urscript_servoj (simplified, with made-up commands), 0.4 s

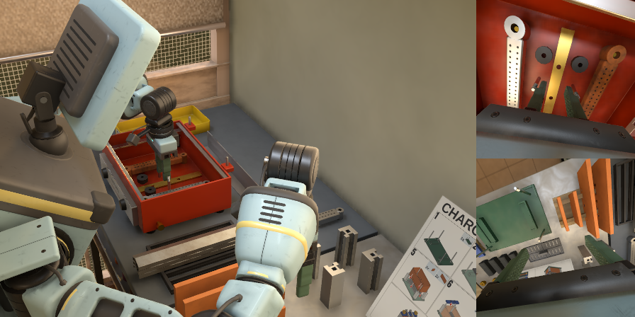R joints 130 57 -71 104 -78 114 -129, 477 -319 242, 0 0 -100, 0 100 0, 110. L joints 117 70 -86 124 89 -91 59, 423 322 63, 0 0 -100, -9 100 0, 35. Torso joints 344. Base. Camera 107 -1007 943, 32 79 -53, 93 -37 0
right: servoj([2.2728, 0.9869, -1.2349, 1.8104, -1.3632, 1.9968, -2.2583])
right: rq_move(0)
left: servoj([2.0479, 1.2182, -1.5030, 2.1599, 1.5530, -1.5806, 1.0343])
left: rq_move(173)
set_torso([0.344])
set_base([0.000, 0.000, 0.0000])

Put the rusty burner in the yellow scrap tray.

left: servoj([2.1425, 1.3181, -1.3994, 2.1053, 1.6694, -1.7319, 0.8883])
left: rq_move(157)
set_base([0.000, 0.000, 0.0005])
